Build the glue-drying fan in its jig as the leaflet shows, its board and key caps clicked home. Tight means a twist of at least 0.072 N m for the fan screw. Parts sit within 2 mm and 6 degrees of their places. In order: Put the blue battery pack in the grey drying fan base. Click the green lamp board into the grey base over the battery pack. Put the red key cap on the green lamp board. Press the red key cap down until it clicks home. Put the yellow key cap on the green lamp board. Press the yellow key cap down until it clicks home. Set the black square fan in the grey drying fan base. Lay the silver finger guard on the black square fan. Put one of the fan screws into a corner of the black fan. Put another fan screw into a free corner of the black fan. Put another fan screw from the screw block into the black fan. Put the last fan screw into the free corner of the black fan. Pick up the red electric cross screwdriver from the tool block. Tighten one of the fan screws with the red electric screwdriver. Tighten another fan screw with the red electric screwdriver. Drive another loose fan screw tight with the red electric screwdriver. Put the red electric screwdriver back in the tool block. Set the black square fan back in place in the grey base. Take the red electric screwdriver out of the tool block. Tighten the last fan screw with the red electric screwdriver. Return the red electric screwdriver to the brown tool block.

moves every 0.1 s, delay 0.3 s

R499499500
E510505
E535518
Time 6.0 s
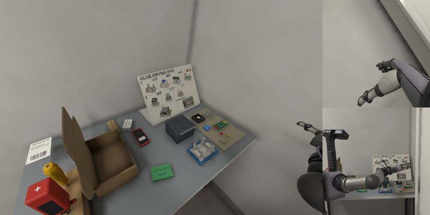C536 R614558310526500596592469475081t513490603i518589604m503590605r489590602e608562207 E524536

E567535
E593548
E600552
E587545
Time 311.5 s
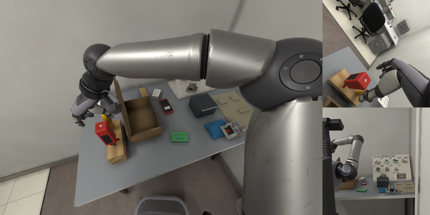C549 R455580304503599513405507471049t513497605i512581606m505537562r492534556e545525283 E502550

R567513511494519503500
R567513511494519503500
R567514511493519504500e558514478
R567514511493519504500e556518476
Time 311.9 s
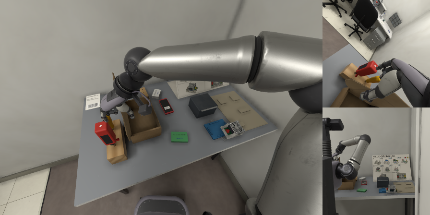C549 R475583308501600507401502490050t513497605i512582606m505537562r492534556e563525278 E502550

R568514512493519503500e553520474
R567514511494519503500e548521471
R567514511494519503500e544524469
R566515511494519503500e541527468
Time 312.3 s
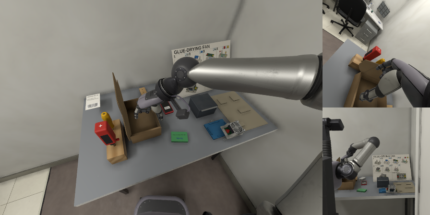C549 R498587312496600499401497513050t513497605i512582606m505537562r492534556e582530271 E502550

R567516511494519503500
R566519511495519504500
R566521511496519505500
R565523511497519506500e531545467
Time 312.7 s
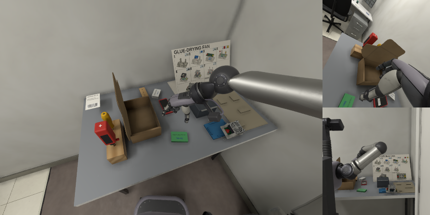C549 R521592316491599493406494535050t513497605i512582606m505537562r492534556e597539260 E502550

R564525511497519506500e529557469
R564526511498519506500e524566471
R565527511498519506500e518566471
R566527511498520506500
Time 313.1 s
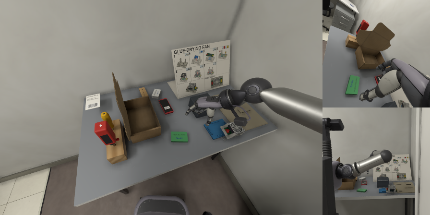C549 R543600320482598492417489555050t513497605i512582606m505537562r492534556e608554249 E502550

R566527511498520506500
R565526510498520506500
R565527510498519506500
R565526510497519506500
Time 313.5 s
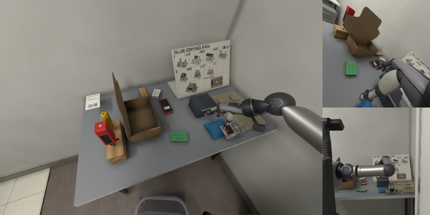C549 R565609324472596495433484572050t513497605i512582606m505537562r492534556e613575240 E502550

R564526510498519506500
R560524510498518505500
R554523508498517505500
R540521506499512503500
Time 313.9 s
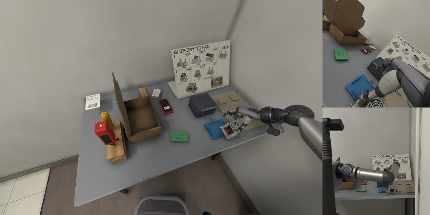C549 R587618328463593499452482586050t513497605i512582606m505537562r492534556e613583235 E502550

R526520504499508502500
R513514502
R505508501500502500500
hold
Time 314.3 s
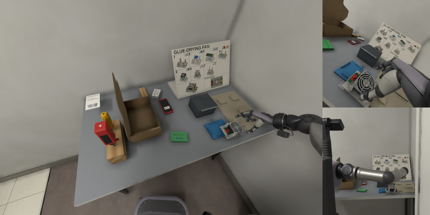C549 R602626330459591504467481593050t513497605i512582606m505537562r492534556e613581236 E502550

hold
hold
hold
hold
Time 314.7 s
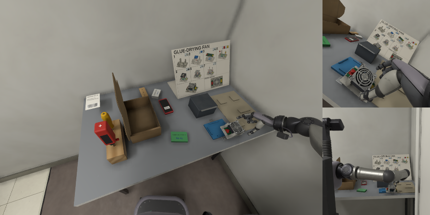C549 R603628330459591505469481593050t513497605i512582606m505537562r492534556e613581237 E502550

R498498500
R498498501
hold
R498499500
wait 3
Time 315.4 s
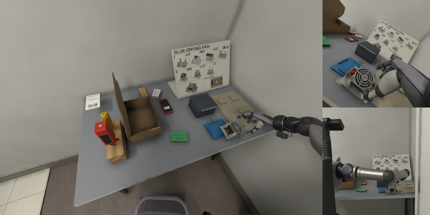C549 R603628331459591505469481593050t513497605i512582606m505537562r492534556e613580237 E502550

R499499500
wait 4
R491506501499500498500
R484513502499500497500
R482517502
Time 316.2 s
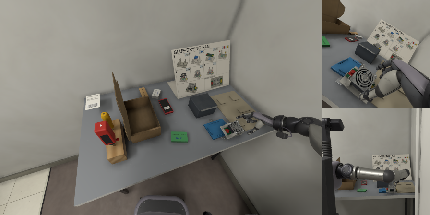C549 R603628331459591505469481593050t513497605i512582606m505537562r492534556e613580237 E502550

R487516501
R493511500
hold
hold
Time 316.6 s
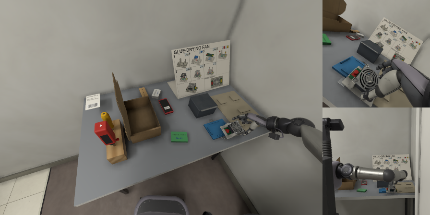C549 R598633331461592504468483593050t513497605i512582606m505537562r492534556e613579238 E502550

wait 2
Rt500504500i500496500
hold
Rt500504500i500496500
Rt500503500i500497500
Rt500503500i500497500
Rt500503500i500497500
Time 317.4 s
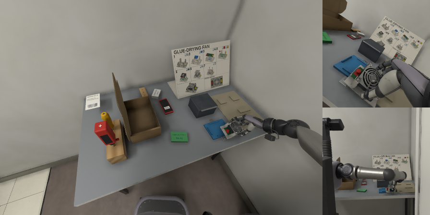C549 R598634331461592504468483593042t513502605i513576606m505537562r492534556e613578239 E502550

Rt500503500i500497500
Ri500497500
hold
Rt500509500i500491500m500500498r500500498
Rt500516499i501485499m500500497
Rt501516499i502484499r500500497
Rt501518499i502482499m500500497
Rr500500498
Ri501482498m500500497r500500498
Rr500500498
hold
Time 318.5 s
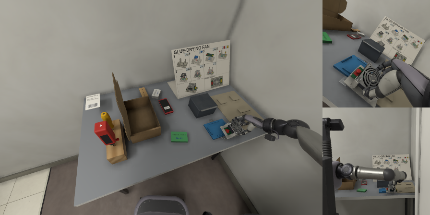C549 R598634331461592504468483593037t513505605i513572606m505537558r492534552e613578239 E502550

Rt501519498i501483498m500500498r500500498
hold
hold
Rm500501498r500501498
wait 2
R497490500499500498500
R494481501497500496500t502518499r500501499
R486480505496500495500
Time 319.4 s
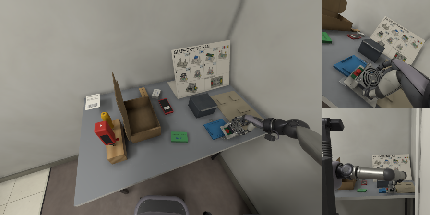C549 R598634331461592504468483593037t513505605i513572605m505538553r492535547e613578239 E502550

R478486508495500494500
R472493511495500493500
R469497511495499493500
R468499511495499493500
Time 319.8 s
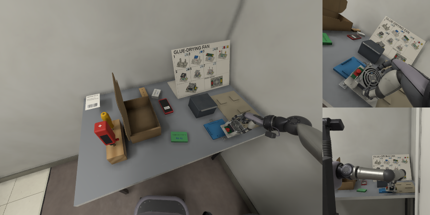C549 R595630332465594501467487594037t513505605i513572605m505538553r492536547e613577239 E502550

R469501511495499493500
R476506508496500495500
R484509505497500497500
R492508502
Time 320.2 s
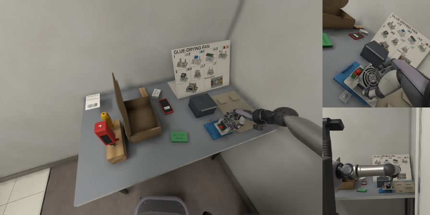C549 R586629336473596494466496594037t513505605i513572605m505538553r492536546e611567247 E502550

hold
hold
hold
hold
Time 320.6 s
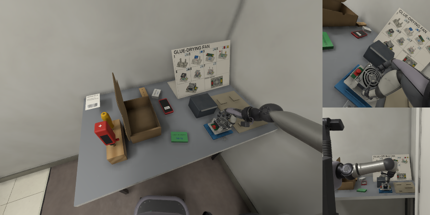C549 R581632337476597491466500594037t513505605i513572605m505538553r492536546e610563252 E502550

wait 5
R500500499
R500501499
R500503499500499500500
R500504500
R500504500
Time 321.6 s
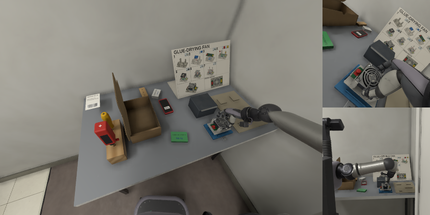C549 R581632337476597491466500594037t513505605i513572605m505538553r492536546e610563252 E502550

R499505500
R499504500
R499505499
R499499500t500519499i501484499
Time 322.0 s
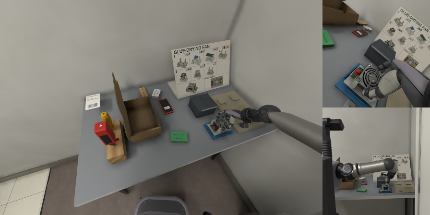C549 R581634337476597491465500594037t513505605i513572605m505538553r492536546e610564252 E502550

hold
hold
hold
hold
